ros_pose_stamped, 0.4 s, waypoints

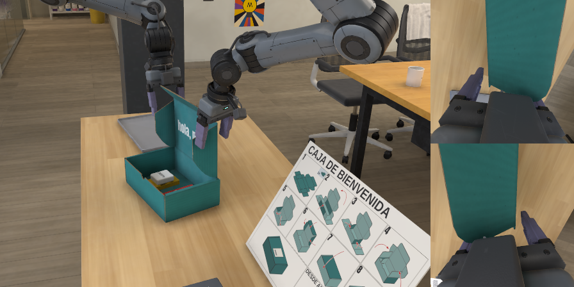R 234 -112 212, 13 22 -97, 94 -35 5, 76. L 356 97 211, -13 -22 -97, -76 65 -4, 76. Base. Camera -766 -605 706, 82 40 -42, 44 -90 2
right_pose: {position: {x: 0.2342, y: -0.1125, z: 0.2116}, orientation: {x: -0.813, y: -0.568, z: -0.118, w: 0.052}}
right_gripper: {position: 0.0755}
left_pose: {position: {x: 0.3563, y: 0.0970, z: 0.2108}, orientation: {x: 0.413, y: -0.901, z: 0.074, w: 0.107}}
left_gripper: {position: 0.0756}
base: {forward: 0.0000, left: 0.0000, turn_left: 0.000}

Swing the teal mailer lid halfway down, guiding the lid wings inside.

right_pose: {position: {x: 0.2379, y: -0.1035, z: 0.2136}, orientation: {x: -0.763, y: -0.633, z: -0.123, w: 0.044}}
left_pose: {position: {x: 0.3504, y: 0.0896, z: 0.2123}, orientation: {x: 0.338, y: -0.932, z: 0.085, w: 0.102}}
base: {forward: -0.0001, left: -0.0001, turn_left: 0.000}
